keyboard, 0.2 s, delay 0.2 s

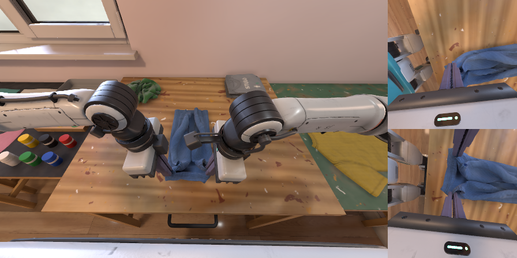R 49 404 172, -16 98 10, 1 -10 99, 5. L -81 402 169, 17 98 0, 1 -1 100, 3. Base. Camera 1306, 0 77 63, 100 0 0

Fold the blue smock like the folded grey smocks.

R> r17 w13 k1 z2 L> r17 w13 x3
